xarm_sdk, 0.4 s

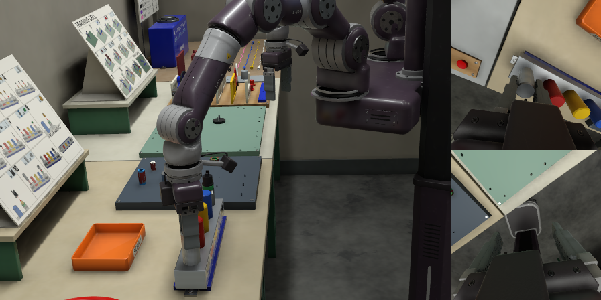R 351 -80 155, 0 0 -100, 0 -100 0, 94. L 179 662 82, 0 0 -100, 67 -74 0, 32. Base. Camera -443 1526 648, 49 -80 -35, -86 -50 -6
right.set_servo_cartesian([351.1, -80.2, 155.3, 179.9, 0.1, 0.0])
right.set_gripper_position(850)
left.set_servo_cartesian([178.8, 661.5, 81.6, -179.9, 0.2, 42.3])
left.set_gripper_position(290)
base.move(0.0, 0.0, 0.0)

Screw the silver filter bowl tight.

right.set_servo_cartesian([351.3, -80.0, 155.2, 179.9, 0.2, 0.0])
left.set_servo_cartesian([179.5, 662.6, 82.7, -180.4, 0.4, -5.6])
left.set_gripper_position(1)
base.move(0.2, 0.0, 0.0)
